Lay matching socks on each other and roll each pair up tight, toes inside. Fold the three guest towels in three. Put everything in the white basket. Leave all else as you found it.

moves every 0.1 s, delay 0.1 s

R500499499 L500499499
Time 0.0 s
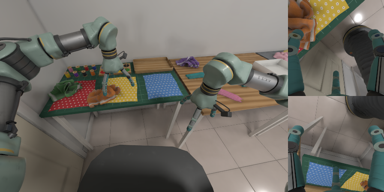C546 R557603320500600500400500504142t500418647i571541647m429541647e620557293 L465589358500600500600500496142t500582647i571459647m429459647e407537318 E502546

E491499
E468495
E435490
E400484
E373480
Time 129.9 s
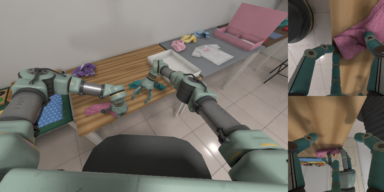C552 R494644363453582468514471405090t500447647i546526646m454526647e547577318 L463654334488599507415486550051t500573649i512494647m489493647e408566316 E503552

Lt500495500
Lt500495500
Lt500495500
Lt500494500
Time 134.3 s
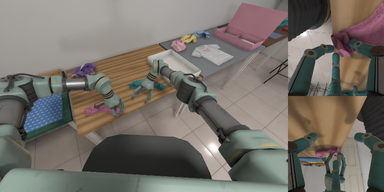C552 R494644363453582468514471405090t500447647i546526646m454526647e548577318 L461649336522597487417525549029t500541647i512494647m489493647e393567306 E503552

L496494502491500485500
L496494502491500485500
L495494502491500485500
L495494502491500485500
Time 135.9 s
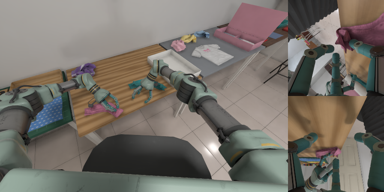C552 R494644363453582468514471405090t500447647i546526646m454526647e548577318 L456643339568562460447579532029t500541647i512494647m489493647e393578302 E503552

hold
hold
L500496499502500503500
L499492500504499506500
L498488502506499510500
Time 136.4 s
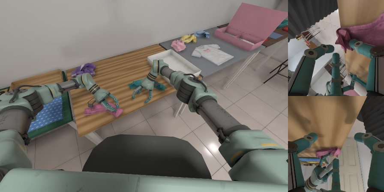C552 R494644363453582468514471405090t500447647i546526646m454526647e548577318 L456643339567563460446578532029t500541647i512494647m489493647e393577302 E503552

L497485502508500513500
L498486502509500517500
L499489500511500519500
L502492498512500520500
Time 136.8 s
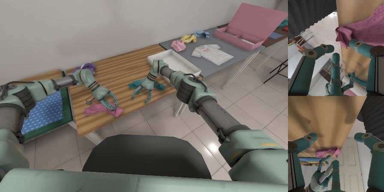C552 R494644363453582468514471405090t500447647i546526646m454526647e548577318 L454640340557575466436567537029t500541647i512494647m489493647e390572301 E503552

L504495497512500520500
L506496496512500520500
L508497495512500520500
L510498494512500520500e510481513
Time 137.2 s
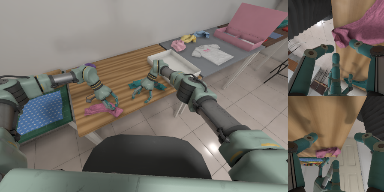C552 R494644363453582468514471405090t500447647i546526646m454526647e548577318 L455639340540589476423546544029t500541647i512494647m489493647e388566302 E503552

L511498493513500520500
L512499493513500520500
L512499492513500520500
L513499492512500520500
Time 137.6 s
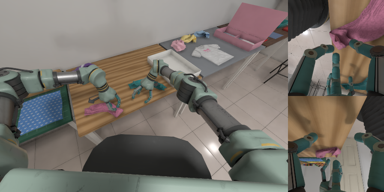C552 R494644363453582468514471405090t500447647i546526646m454526647e548577318 L457639339519597489416523549029t500541647i512494647m489493647e391560305 E503552

L513499491512500521500
L514499491512500521500
L514500492513500521500
L513501492513500520500
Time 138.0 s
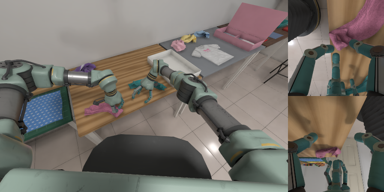C552 R494644363453582468514471405090t500447647i546526646m454526647e548577318 L460640337497600501414497550029t500541647i512494647m489493647e399556312 E503552

L513501492513500520500
L513502491512500520500
L515503490512500520500
L515506490512500521500
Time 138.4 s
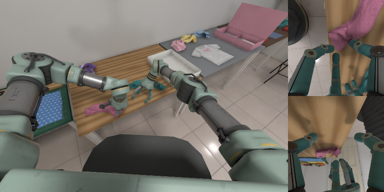C552 R494644363453582468514471405090t500447647i546526646m454526647e548577318 L463641335476596514417472548029t500541647i512494647m489493647e412554320 E503552

L516508490512500521500
L515509491513500521500
L514510491513500520500
L511512492513500520500
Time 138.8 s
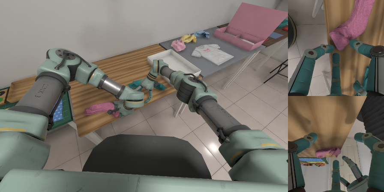C552 R494644363453582468514471405090t500447647i546526646m454526647e548577318 L467643333456586526426449543029t500541647i512494647m489493647e432554326 E503552

L509514493512500519500
L507516495510500517500
L506517496509500514500
L504517497506500510500
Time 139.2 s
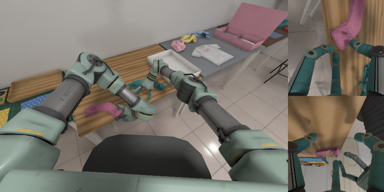C552 R494644363453582468514471405090t500447647i546526646m454526647e547577318 L469647331440572535438430536029t500541647i512494647m489493647e453558327 E503552

L502515498505500507500
L501510498503500504500
L500505499
hold
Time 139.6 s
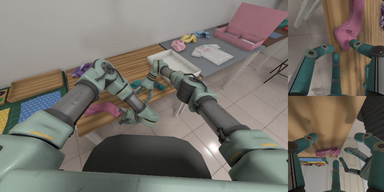C552 R493644363453582468514471405090t500447647i546526646m454526647e547577318 L470652331434565539444424532029t500541647i512494647m489493647e462564325 E503552

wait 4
L499499499
hold
hold
Lt500493500i499501500m501501500
hold
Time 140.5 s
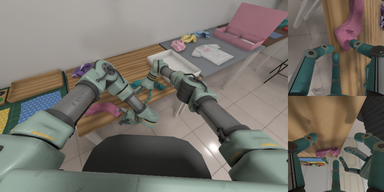C552 R494644363453582468514471405090t500447647i546526646m454526647e547577318 L470652331434564539444424532029t500541647i512494647m489493647e462565325 E503552

hold
Li499500500
Lt500499500
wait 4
L499500499500500501500
L498501500
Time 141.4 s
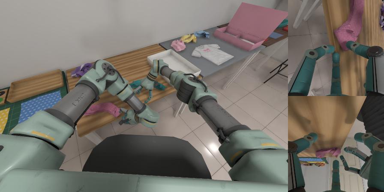C552 R494644363453582468514471405090t500447647i546526646m454526647e547577318 L470652331434564539444424532023t500534647i510494647m490494647e462565325 E503552

L496502501
L495502502
L494502503
L493501503500501500500
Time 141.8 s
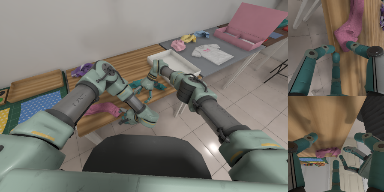C552 R493644363453582468514471405090t500447647i546526646m454526647e547577318 L469653332434564539445423532023t500534647i510494647m490494647e462565325 E503552

L493501503
L493500503
L493499504
L492499504
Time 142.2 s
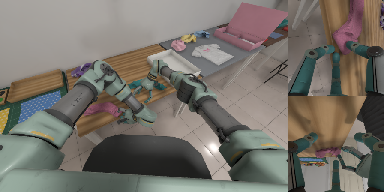C552 R494644363453582468514471405090t500447647i546526646m454526647e547577318 L466654333434564539445423533023t500534647i510494647m490494647e460565325 E503552

L492498504
L493499503
L494498503
L495499502
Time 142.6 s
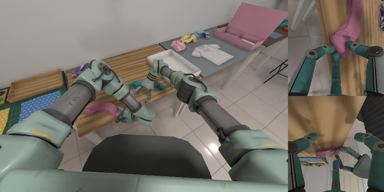C552 R494644363453582468514471405090t500447647i546526646m454526647e547577318 L464654334434564539445423533023t500534647i510494647m490494647e458565325 E503552

hold
hold
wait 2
L499498500
L498498500499500499500
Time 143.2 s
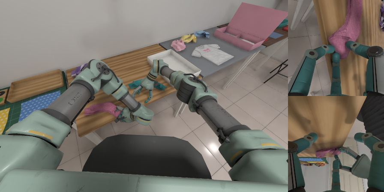C552 R494644363453582468514471405090t500447647i546526646m454526647e547577318 L463654335434564539445423533023t500534647i510494647m490494647e457565325 E503552

L497498501
L497498501499499498500
L497498501499499498500
L497498501499499498500
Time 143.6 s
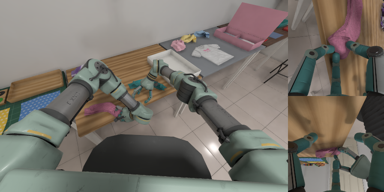C552 R494644363453582468514471405090t500447647i546526646m454526647e547577318 L462654335435565538444424533023t500534647i510494647m490494647e455564326 E503552

hold
hold
hold
Lt500493501
Lt500495501
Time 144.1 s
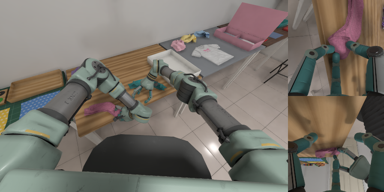C552 R494644363453582468514471405090t500447647i546526646m454526647e548577318 L462654336435566537443425534023t500534647i510494647m490494647e453564326 E503552

Lt500494501
Lt500492500
Lt500492499
Lt500492499
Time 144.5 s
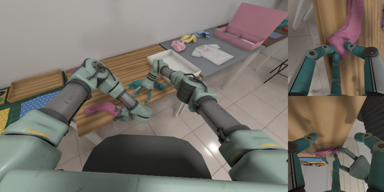C552 R494644363453582468514471405090t500447647i546526646m454526647e547577318 L462654336435566537443425534018t500527648i510494647m490494647e453564326 E503552

hold
hold
hold
hold
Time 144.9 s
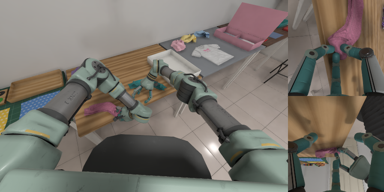C552 R494644363453582468514471405090t500447647i546526646m454526647e547577318 L462654336435566537443425534013t500519647i510494647m490494647e453564326 E503552

Lt500495500
hold
hold
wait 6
L499497500498500497500
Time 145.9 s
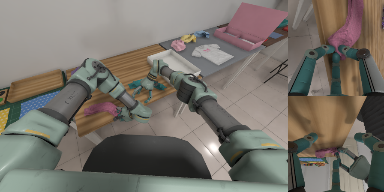C552 R494644363453582468514471405090t500447647i546526646m454526647e547577318 L462654336435566537443425534010t500514647i510494647m490494647e453564326 E503552

L498495500497500495500
L497492501495500491500
L496491501494500489500
L496490502493501487500
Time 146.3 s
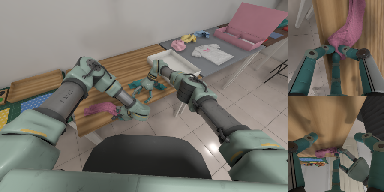C552 R493644363453582468514471405090t500447647i546526646m454526647e547577318 L461653336439571535439430536010t500514647i510494647m490494647e449562326 E503552

L495490502491501485500
L495489502491500484500
L495489502490500483500
L495490502490500483500
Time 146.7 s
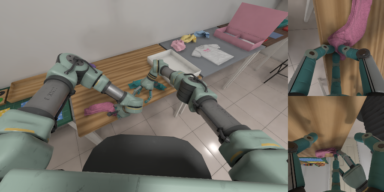C552 R494644363453582468514471405090t500447647i546526646m454526647e548577318 L460650337452583529429444542010t500514647i510494647m490494647e436559326 E503552

L495491503490500483500
L495491503491500483500
L494491503491500483500e455496485
L494492502490500483500
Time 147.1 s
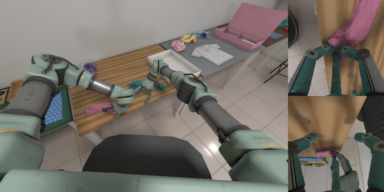C552 R494644363453582468514471405090t500447647i546526646m454526647e548577318 L459648337468593519420462547010t500514647i510494647m490494647e421557322 E503552

L494493503490500484500
L494494503490500484500
L494494503490500484500
L493494503490500483500
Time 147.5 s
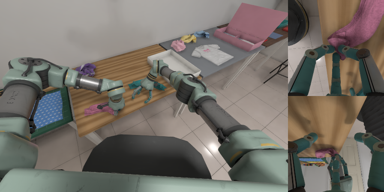C552 R494644363452582468513471405090t500447647i546526646m454526647e546577318 L458647339485598509416482551010t500514647i510494647m490494647e407557319 E503552

L493494503490500483500
L493495504490500483500
L493496503490500483500
L493497504490500484500
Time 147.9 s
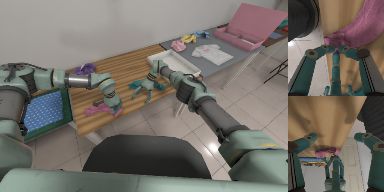C552 R494644363452582468513471405090t500447647i546526646m454526647e547577318 L456646340502600498415503552010t500514647i510494647m490494647e397558313 E503552

L493497504491500484500
L494498503492500486500
L497498502495500490500
hold
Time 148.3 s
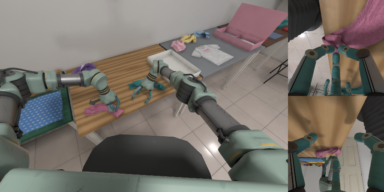C552 R494644363452582468513471405090t500447647i546526646m454526647e547577318 L454645341519598488417522551010t500514647i510494647m490494647e392561309 E503552

hold
hold
hold
L503496498501500502500
L505494496503500504500
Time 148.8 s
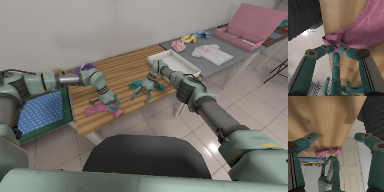C552 R494644363452582468513471405090t500447647i546526646m454526647e547577318 L454645342522597487418525551010t500514647i510494647m490494647e390562308 E503552

L509491494505500508500
L511490492506500510500
L514491491507500513500
L516493490508499514500
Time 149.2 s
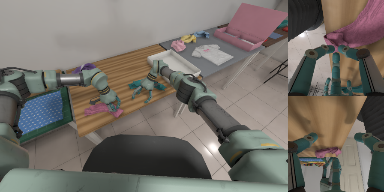C552 R494644363452582468513471405090t500447647i546526646m454526647e547577318 L456644341516598491416518552010t500514647i510494647m490494647e392560309 E503552

L517495489509500515500
L518497489510500516500
L517499489510500515500
L516501490509500514500
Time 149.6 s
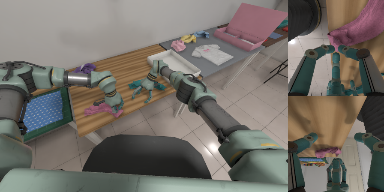C552 R494644363452582468513471405090t500447647i546526646m454526647e547577318 L460642338501600500415501552010t500514647i510494647m490494647e399557314 E503552

L514501491507500512500
L512501493506500510500
L508501495
hold
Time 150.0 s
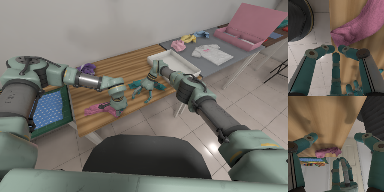C552 R494644363452582468513471405090t500447647i546526646m454526647e546577318 L464643336487599508416485552010t500514647i510494647m490494647e408555320 E503552

hold
hold
hold
hold
hold
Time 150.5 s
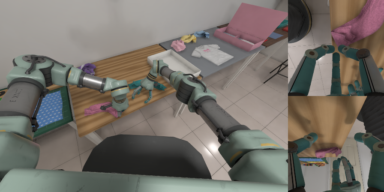C552 R494644363452582468513471405090t500447647i546526646m454526647e546577318 L465643335484598510416481551010t500514647i510494647m490494647e411555321 E503552

L502499498
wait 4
Lt500504499
hold
Lt500505499
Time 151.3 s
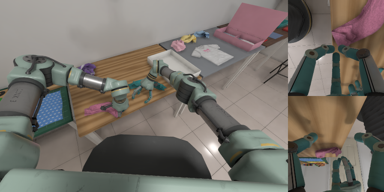C552 R494644363452582468513471405090t500447647i546526646m454526647e546577318 L465643335484598510416481551010t500515647i510494647m490494647e411555321 E503552

Lt500505499
Lt500506500
Lt500507500
Lt500508501
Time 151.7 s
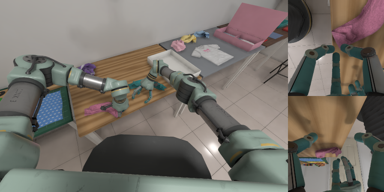C552 R494644363452582468513471405090t500447647i546526646m454526647e546577318 L465643335484598510416481551014t500521645i510494647m490494647e411555321 E503552

Lt500509501
Lt500509501
Lt500509500
hold
